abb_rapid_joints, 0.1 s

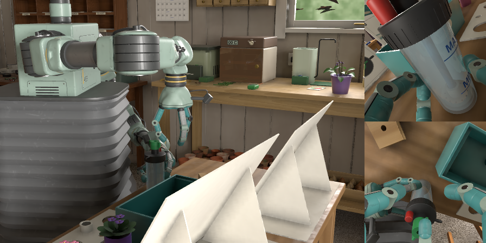R joints 96 41 -97 126 -120 103 -4, 392 -160 183, 0 0 -100, -55 -84 0, 54, tips 0 -36 146, 31 18 146, -29 17 146. L joints 17 23 -61 107 -114 23 -141, 355 -135 50, 23 -96 -15, -97 -24 2, 32, tips 0 58 146, 6 -4 148, -3 -4 147. Torso joints 354. Base. Camera 506 -1334 515, -8 97 -23, 100 8 0
T_ROB_R: MoveAbsJ [95.6,40.7,-96.7,126.0,-120.4,102.8,-3.9], vmax, fine, tool0;
T_ROB_R: g_MoveTo 54.3;
T_ROB_R: Set_thumb [0.0,-36.0,146.4];
T_ROB_R: Set_index [31.0,17.7,146.2];
T_ROB_R: Set_middle [-29.4,16.7,146.3];
T_ROB_L: MoveAbsJ [17.0,22.7,-60.6,106.9,-114.0,22.6,-140.7], vmax, fine, tool0;
T_ROB_L: g_MoveTo 31.6;
T_ROB_L: Set_thumb [0.0,58.3,146.0];
T_ROB_L: Set_index [6.4,-3.9,147.6];
T_ROB_L: Set_middle [-3.3,-4.4,146.9];
Set_torso [354.3];
Set_base [0.0,0.0,0.0];

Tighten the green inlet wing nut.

T_ROB_R: MoveAbsJ [95.7,40.3,-95.0,132.9,-120.3,104.2,2.7], vmax, fine, tool0;
T_ROB_R: g_MoveTo 55.6;
T_ROB_R: Set_thumb [0.0,-35.3,146.4];
T_ROB_R: Set_index [30.4,17.2,146.0];
T_ROB_R: Set_middle [-30.8,18.2,146.3];
T_ROB_L: MoveAbsJ [16.9,22.7,-60.8,106.6,-114.3,22.6,-141.0], vmax, fine, tool0;
T_ROB_L: g_MoveTo 41.1;
T_ROB_L: Set_thumb [0.0,25.7,141.4];
T_ROB_L: Set_index [-25.8,15.1,118.8];
T_ROB_L: Set_middle [26.8,14.7,118.8];
Set_base [0.0,-0.1,0.0];
